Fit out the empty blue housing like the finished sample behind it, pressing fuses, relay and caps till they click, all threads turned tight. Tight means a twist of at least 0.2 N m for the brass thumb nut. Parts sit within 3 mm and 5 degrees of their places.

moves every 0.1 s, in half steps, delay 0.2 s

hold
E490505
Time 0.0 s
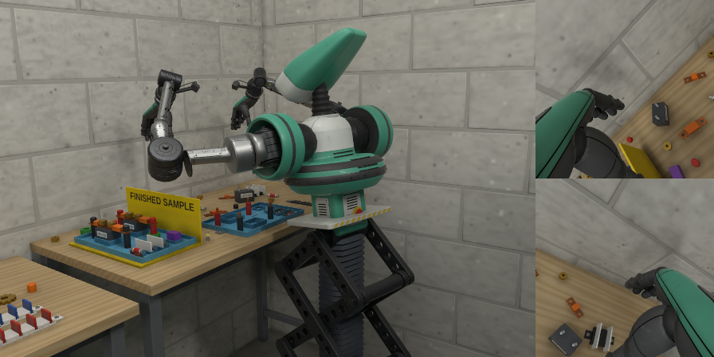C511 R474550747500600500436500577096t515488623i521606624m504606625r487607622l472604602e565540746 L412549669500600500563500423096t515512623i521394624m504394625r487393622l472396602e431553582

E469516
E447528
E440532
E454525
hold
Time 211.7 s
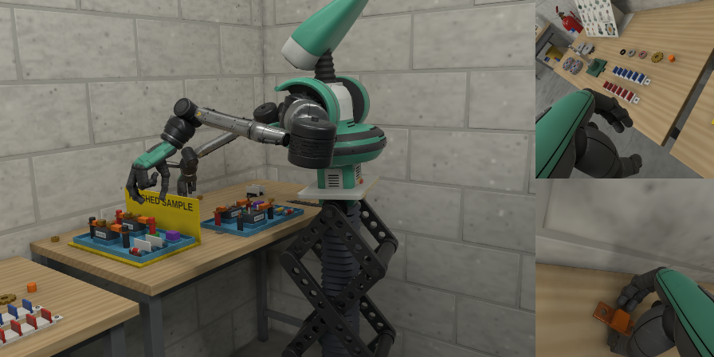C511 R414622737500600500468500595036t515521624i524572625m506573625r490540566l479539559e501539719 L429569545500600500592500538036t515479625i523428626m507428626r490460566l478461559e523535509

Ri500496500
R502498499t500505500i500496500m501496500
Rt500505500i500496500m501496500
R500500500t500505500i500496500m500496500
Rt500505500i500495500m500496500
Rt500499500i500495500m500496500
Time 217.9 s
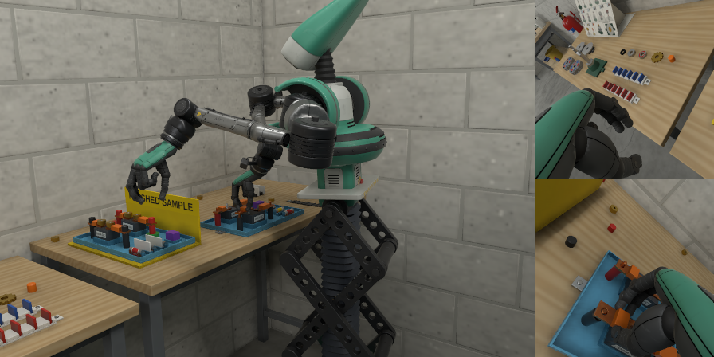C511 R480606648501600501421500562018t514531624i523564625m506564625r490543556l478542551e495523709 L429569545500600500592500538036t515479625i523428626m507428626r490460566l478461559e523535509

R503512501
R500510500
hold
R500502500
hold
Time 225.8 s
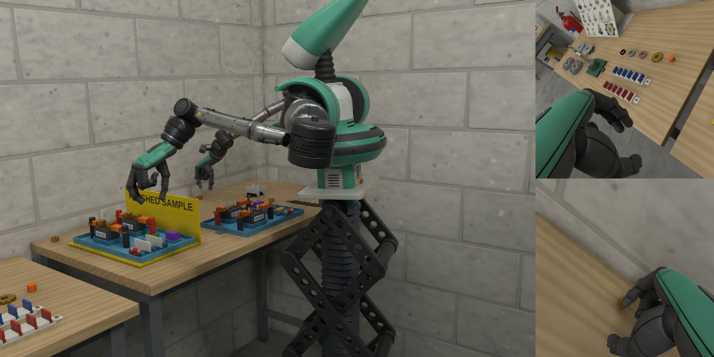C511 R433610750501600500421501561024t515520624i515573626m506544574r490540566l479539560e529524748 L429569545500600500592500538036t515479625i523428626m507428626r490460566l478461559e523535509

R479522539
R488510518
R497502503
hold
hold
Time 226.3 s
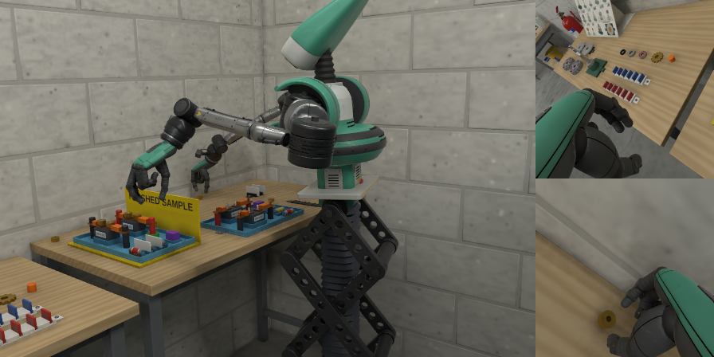C511 R428614760500600500420500561024t515520624i515573626m506544574r490540566l479539560e525528746 L429569545500600500592500538036t515479625i523428626m507428626r490460566l478461559e523535509

R500500500
R498504501
R497508499
R497508497
R497508497
R495508498
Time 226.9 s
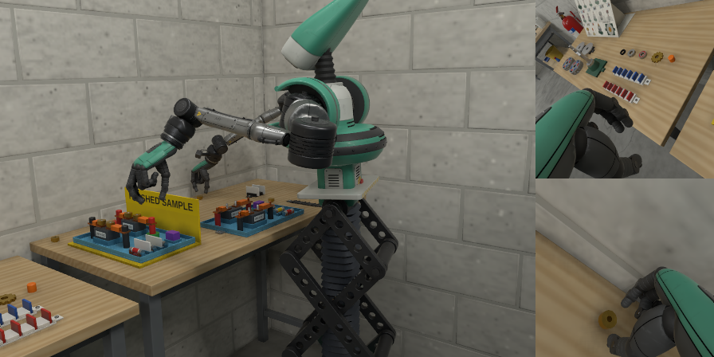C511 R428616759500600500421500561024t515520624i515573626m506544574r490540566l479539560e524529745 L429569545500600500592500538036t515479625i523428626m507428626r490460566l478461559e523535509

R495508498
R495506498
R497506497
R499508498
R500510500
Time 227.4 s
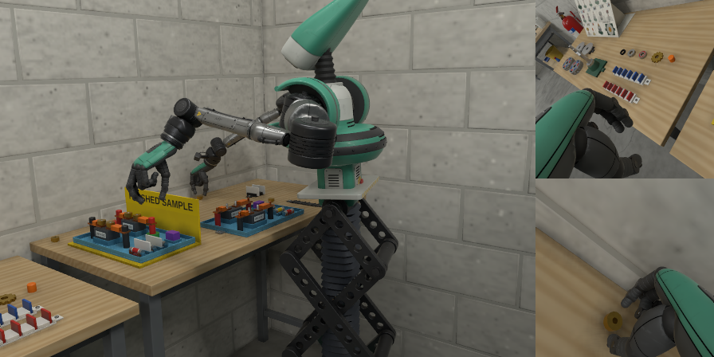C511 R427618759500600500421500561024t515520624i515573626m506544574r490540566l479539560e523530744 L429569545500600500592500538036t515479625i523428626m507428626r490460566l478461559e523535509

R500512500
R500512500
R500512500
R500510500
R500510500
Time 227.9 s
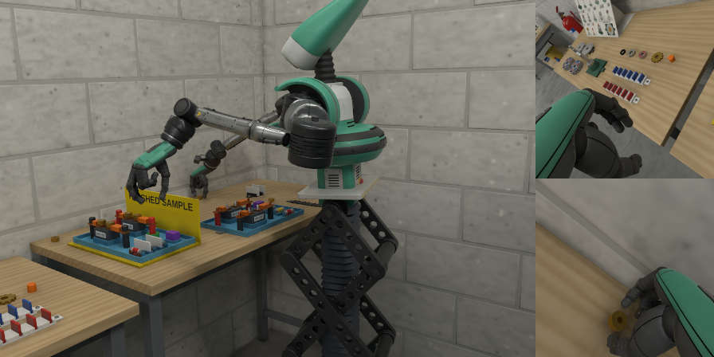C511 R427621759500600500421500561024t515520624i515573626m506544574r490540566l479539560e522532743 L429569545500600500592500538036t515479625i523428626m507428626r490460566l478461559e523535509

R500510500
R500500500
hold
R501500502
hold
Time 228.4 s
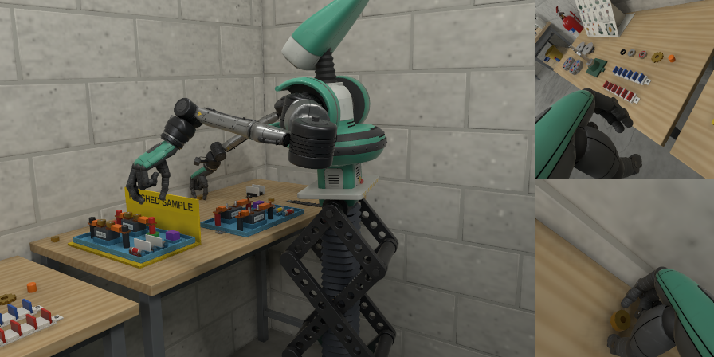C511 R426622759500600500421500561024t515520624i515573626m506544574r490540566l479539560e522533743 L429569545500600500592500538036t515479625i523428626m507428626r490460566l478461559e523535509

hold
hold
Rt500502500i499498500
Rt500505500i500495500
Ri500494500
Rt500505500i500494500
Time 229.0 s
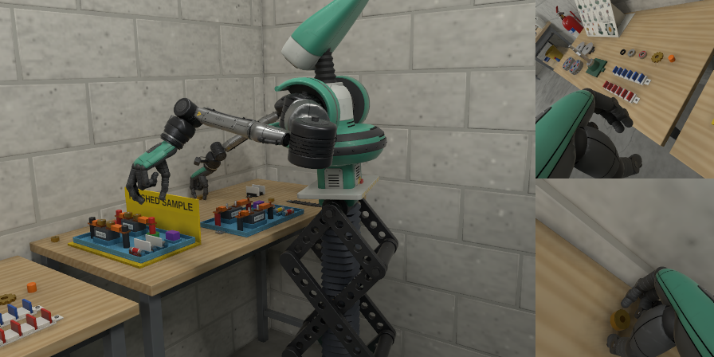C511 R427622759500600500421500561023t515520625i515573626m506544574r490540566l479539560e522533743 L429569545500600500592500538036t515479625i523428626m507428626r490460566l478461559e523535509

Rt500505500i500494500
Rt500505500i500494500
R500500500t500505500i500494500
Rt500501499i500497499
Rt501506498i501493498m500500499r500500499l500500499
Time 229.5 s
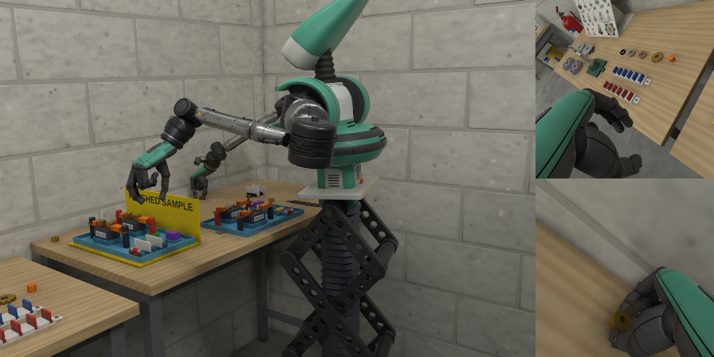C511 R427621759500600500421500561013t515526625i515565626m506544574r490540566l479539560e522533743 L429569545500600500592500538036t515479625i523428626m507428626r490460566l478461559e523535509

Rt501510497i502490497m500500497r500500497l500500498
Rt501513497i502488497l501500497
Rm500500497r500500497
Rm500500497r500500497l501501497
Rm500500497r500500497
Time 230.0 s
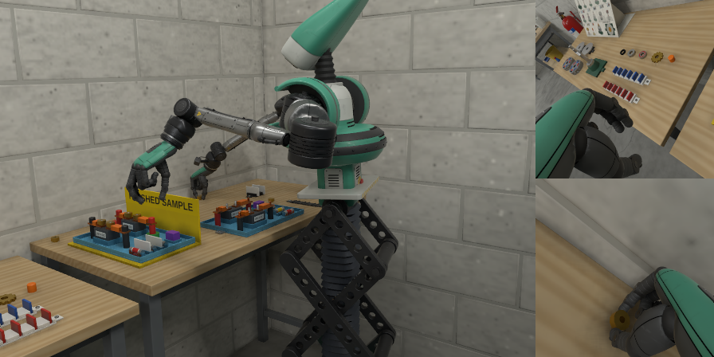C511 R427622759500600500421500561011t515527624i516563626m506544571r490540563l479539557e522533743 L429569545500600500592500538036t515479625i523428626m507428626r490460566l478461559e523535509

Rm500500497r500500497l500500498
Rm500500497r500500497l500500498
R500498500
R503486492t502512497i501489496m500500497r500501498l500501498
R508472482
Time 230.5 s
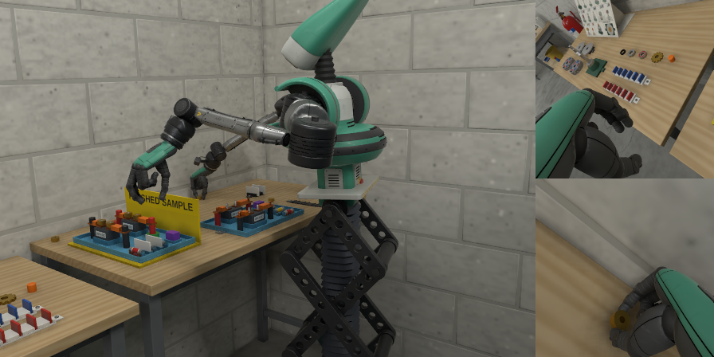C511 R427622759500600500421500561011t515527624i516563626m506544566r491540559l479540553e522533743 L429569545500600500592500538036t515479625i523428626m507428626r490460566l478461559e523535509

R516464461
R524462438m500501498r499501499l500501499
R532462420
R535462412
R537466407r500501499l500501499
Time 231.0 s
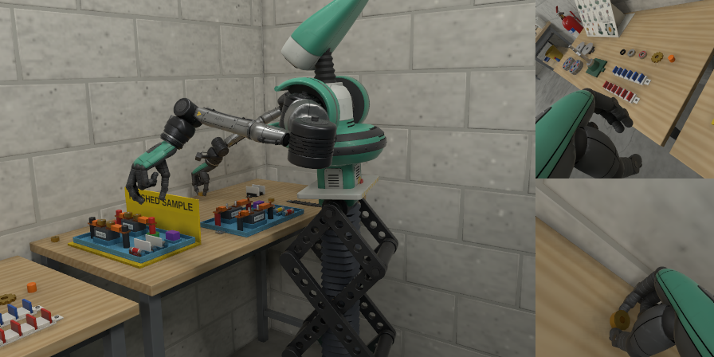C511 R432613747499600501421499561011t515527624i515563625m506545563r490542557l479541552e527526747 L429569545500600500592500538036t515479625i523428626m507428626r490460566l478461559e523535509

R537468405
R538470404
R538470404
R538470404e488482492
R538472404e482480488
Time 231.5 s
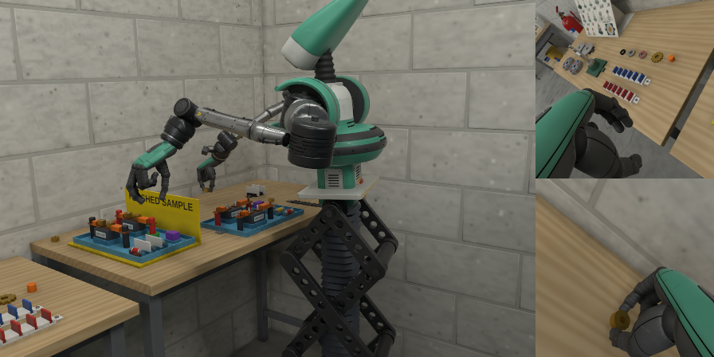C511 R442605722499600501421499561011t515527624i515563625m506545563r490542556l478542551e529522748 L429569545500600500592500538036t515479625i523428626m507428626r490460566l478461559e523535509

R538474404499502498500
R538472402
R538474404
R537472405
R538480404
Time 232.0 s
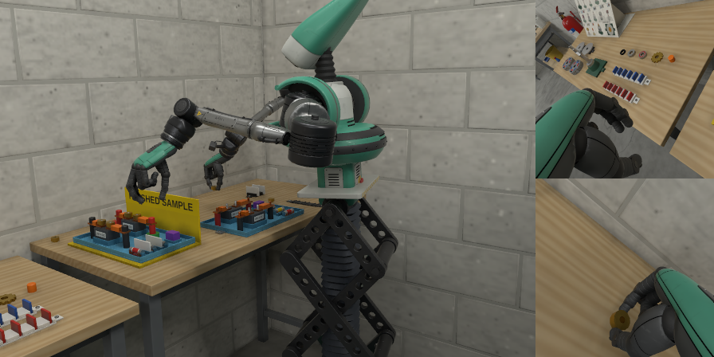C511 R452597697499600501421499561011t515527624i515563625m506545563r490542556l478542551e523518744 L429569545500600500592500538036t515479625i523428626m507428626r490460566l478461559e523534509

R538492404
R534508410
R531522422
R524526443
R517522463
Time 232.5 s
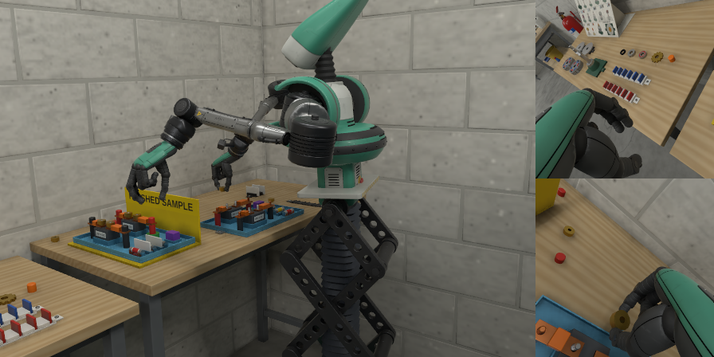C511 R461596675500600501421499562011t515527624i515563625m506545563r490542556l478542551e510520733 L429569545500600500592500538036t515479625i523428626m507428626r490460566l478461559e523534509

R508514482
R502504495
hold
hold
R500500500
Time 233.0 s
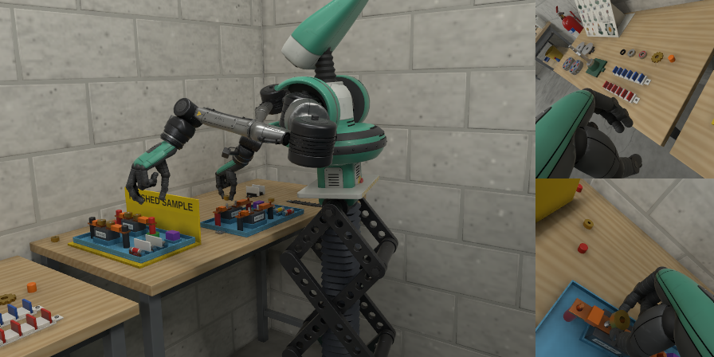C511 R464600668500600501421500561011t515527624i515563625m506545563r490542556l478542551e507522729 L429569545500600500592500538036t515479625i523428626m507428626r490460566l478461559e523534509

R500502500
R498504501
R498506501501498502500
R498508501
R500508500
R500506500
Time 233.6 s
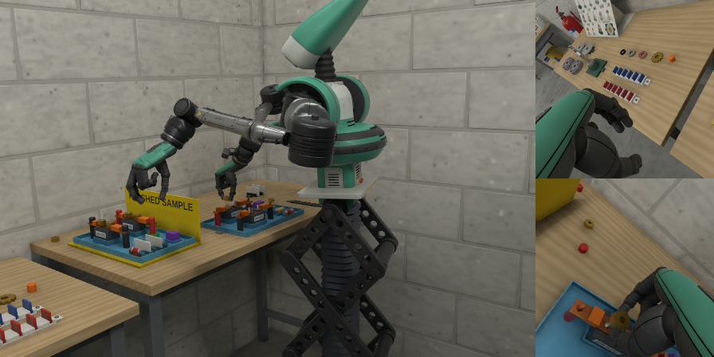C511 R464601668499600501421499561011t515527624i515563625m506545563r490542556l478542551e507523729 L429569545500600500592500538036t515479625i523428626m507428626r490460566l478461559e523534509

R500506500
R500506500
R500506500
R500506500
R500506500
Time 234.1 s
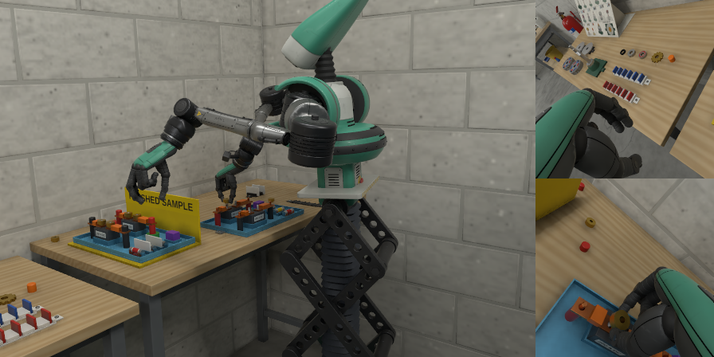C511 R464603668499600501421499561011t515527624i515563625m506545563r490542556l478542551e506524729 L429569545500600500592500538036t515479625i523428626m507428626r490460566l478461559e523534509

R500508500
R500512500
R500512500
R500508500
hold
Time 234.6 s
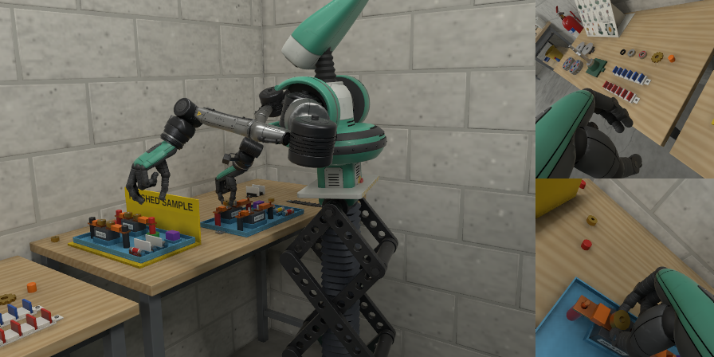C511 R463606668499600501421499561011t515527624i515563625m506545563r490542556l478542551e506525728 L429569545500600500592500538036t515479625i523428626m507428626r490460566l478461559e523534509

hold
R500500500502500499500t501507498i501493498
Rt500501500i500499500
Rt500499500i500501500
Rt500499500i500501500
Rt500498500i500502500
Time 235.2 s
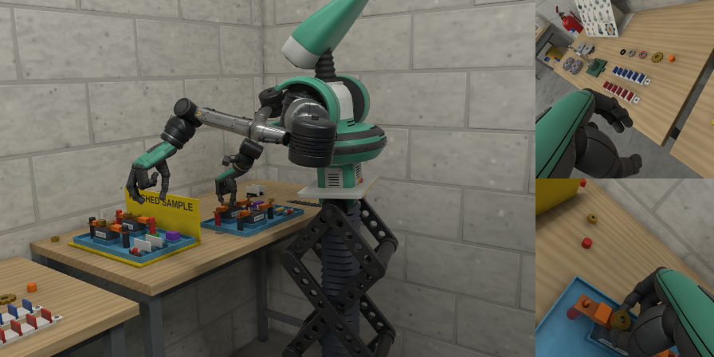C511 R463606668499600502421498561014t515526624i515565625m506545563r490542556l478542551e506525728 L429569545500600500592500538036t515479625i523428626m507428626r490460566l478461559e523534509

Rt500497500i500502500
Rt500494500i500507500m500499503r500499502l500499502
Rt500496500m500498504r500499504l500499503
Rt500498500m500498507l501498506
Rm500499507r500499506l500499503
Rm500501506
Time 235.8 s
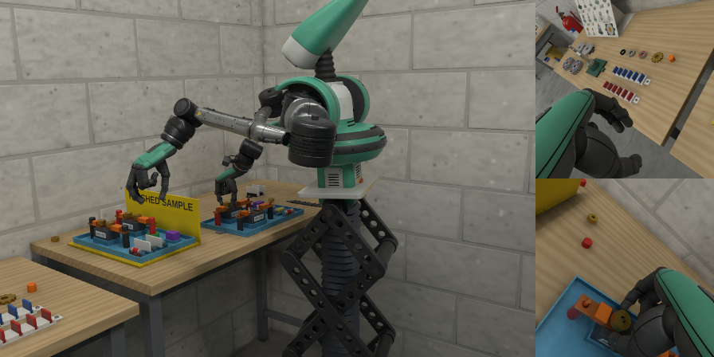C511 R463606668499600502421499561021t515521624i515572625m506543567r490541560l478541554e506525728 L429569545500600500592500538036t515479625i523428626m507428626r490460566l478461559e523534509

Rm500501504r500499505l500500502
R500498500r500500502
R500490500r500500502
R502484499499488498500l500500501
R506482500498458494500l500500501
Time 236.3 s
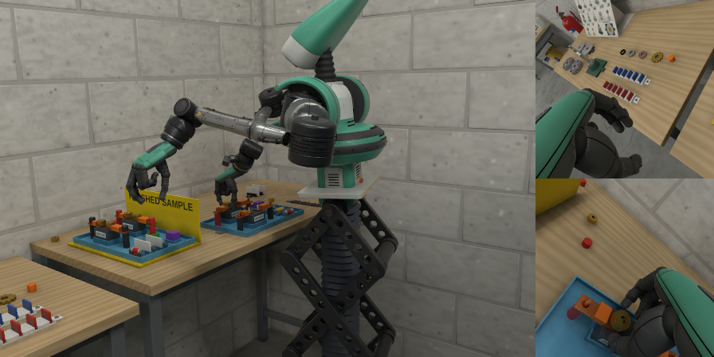C511 R463606668499600502421498561022t515521624i515572625m506543574r490540565l478540558e506525728 L429569545500600500592500538036t515479625i523428626m507428626r490460566l478461559e523534509

R511486500498434490500
R514492498498422490500
R514496497497420488500l501499501
R511492495495422489500e545464536
R511490495496434491500
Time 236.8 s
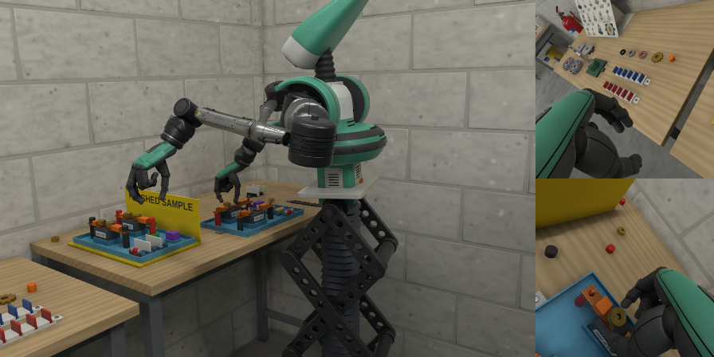C511 R466603668506600502402505517022t515521624i515573626m506543574r490540566l478540559e516517738 L429569545500600500592500538036t515479625i523428626m507428626r490460566l478461559e523534509

R507496497498462494500
R502504499499506498500
R496512500500562500500
R495516498500602500500
R493516499500620500500
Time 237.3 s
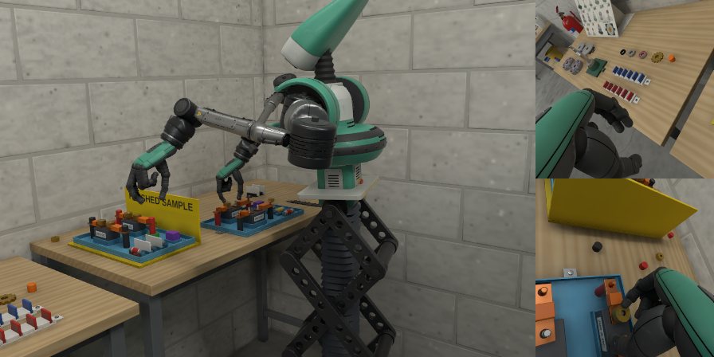C511 R468602667510599502401510488022t515521624i516572625m506544574r490540566l479539559e517515739 L429569545500600500592500538036t515479625i523428626m507428626r490460566l478461559e523535509

R498514501499624498500e436542433
R503514501499624498500e442542433
R506512498499622498500i498503501e451546434
R505504491498622496500i499503501e455528434
R507498491500586496500e471506451
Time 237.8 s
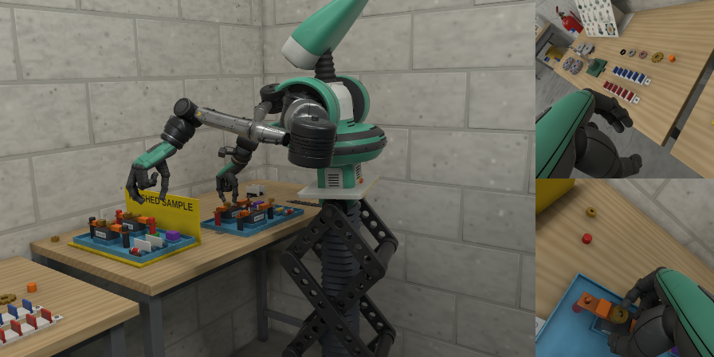C511 R465602666504600492441509580021t515521624i516571625m506544574r490540566l479539559e503525724 L429569545500600500592500538036t515479625i523428626m507428626r490460566l478461559e523535509

R504496498501496497500
R503494507499420498500i499500500
R504496509499386498500
R503496507500380500500i500498499e549470566
R502498504500380500500e559478569 Le498504501
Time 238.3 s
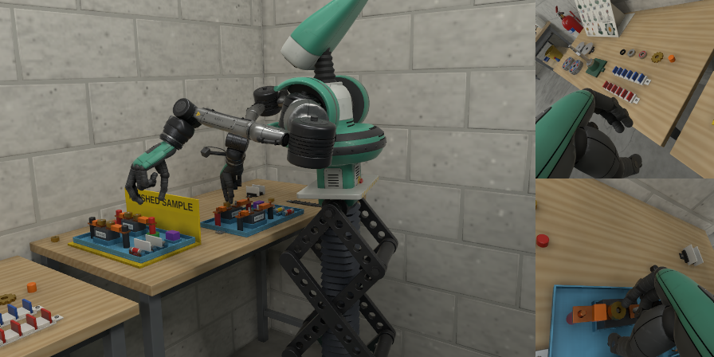C511 R466602666506599491448510585023t515521624i514574626m506544574r490540566l479539559e504520725 L429569545500600500592500538036t515479625i523428626m507428626r490460566l478461559e523534509

R503500503500380500500
R506500504500380500500
R508510503500416500500
R500512500500506500500
R495516498500584500500
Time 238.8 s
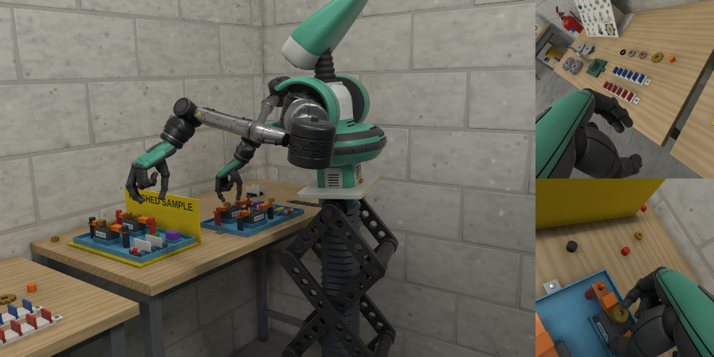C511 R468602667510599502401510491022t515521624i515572625m506544574r490540566l479539559e518515740 L429569545500600500592500538036t515479625i523428626m507428626r490460566l478461559e523535509

R495516498500618500500i500500501e436538444
R497514499499624498500e437540435
R502514499499624498500i499503502e441534429
R506512498498624496500e448534433
R508506494498624496500i499504501e460544439
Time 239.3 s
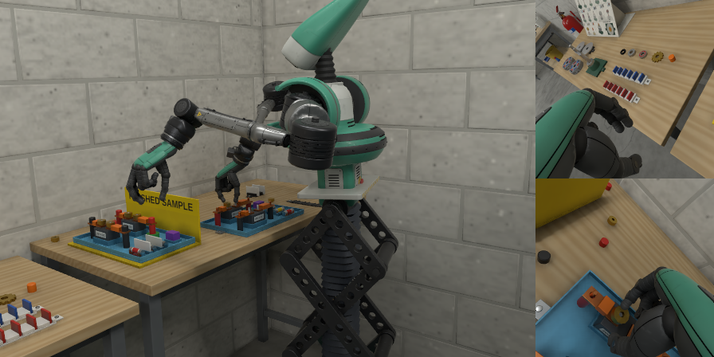C511 R465602666505600493432509573021t515521624i516570625m506544574r490540566l479539559e505522727 L429569545500600500592500538036t515479625i523428626m507428626r490460566l478461559e523535509

R508502492500586496500i499504501
R504496498501498497500i499502500
R502494506499420498500
R504496509499386498500
R503498507499380498500i500499499e552472567
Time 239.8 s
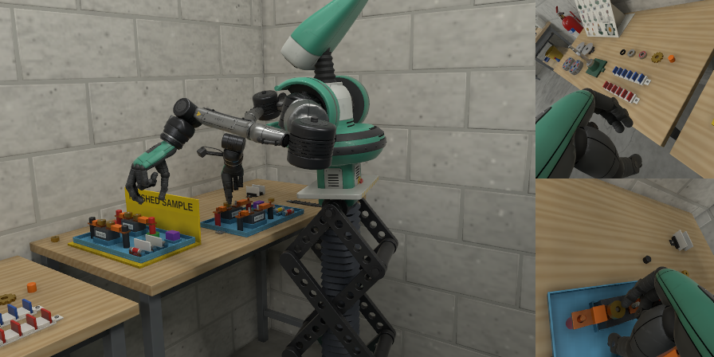C511 R466602665504600491457510590023t515521624i515574626m506544574r490540566l479539559e502524723 L429569545500600500592500538036t515479625i523428626m507428626r490460566l478461559e523535509

R502498504500380500500i500498499e559476569
R503500503500380500500
R506504504502380499500
R506506504500418500500
R500512500498506501500
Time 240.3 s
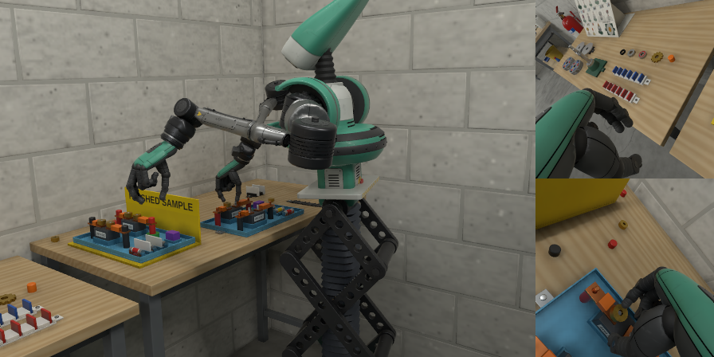C511 R467602667511599501401511503022t515521624i515572625m506544574r490540566l479539559e517517739 L429569545500600500592500538036t515479625i523428626m507428626r490460566l478461559e523535509

R497514497497584499500
R495514498499618498500i500500501
R497514499499624498500e433534432
R502514499499624498500e438528428
R506512498498624496500 Le498496501
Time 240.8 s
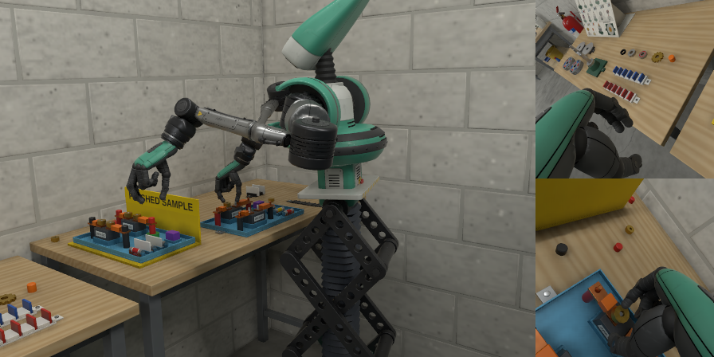C511 R466602666507600494418509557021t515521624i515570625m506544574r490540566l479539559e508522731 L429569545500600500592500538036t515479625i523428626m507428626r490460566l478461559e523535509

R508506492498624496500i500503501
R505500491500586496500e472516453
R504496498500498496500e494476492
R504494505499420498500
R504494509500388500500
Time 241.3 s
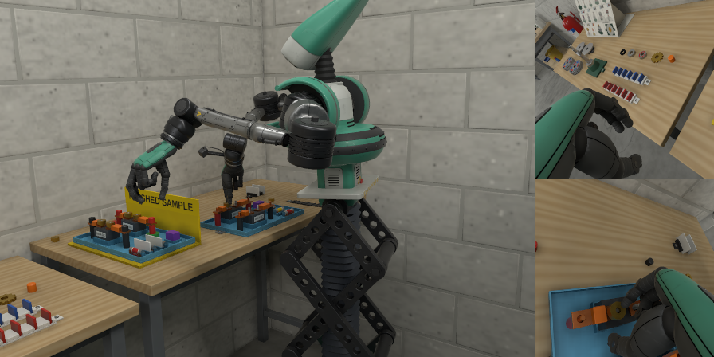C511 R466602665502600491481510598023t515521624i516573626m506544574r490540566l479539559e500525720 L429569545500600500592500538036t515479625i523428626m507428626r490460566l478461559e523535509

R503496507502382499500e548472564
R502498504501380497500i499499499e557478565 Le501492497
R503502503499380498500
R506504504500380500500i500499500
R506510504500416500500
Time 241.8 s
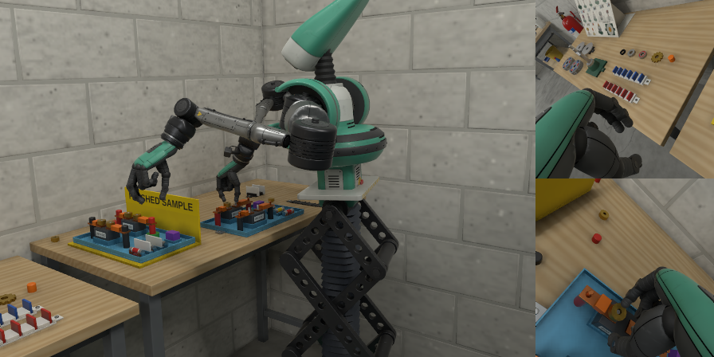C511 R467602667511599498404511525022t515521624i515572625m506544574r490540566l479539559e513517736 L429569545500600500592500538036t515479625i523428626m507428626r490460566l478461559e523534509

R500512500500506500500
R495514498497584499500e454528463
R495514498497618499500
R497514499499624498500
R502514499501624497500e438536428
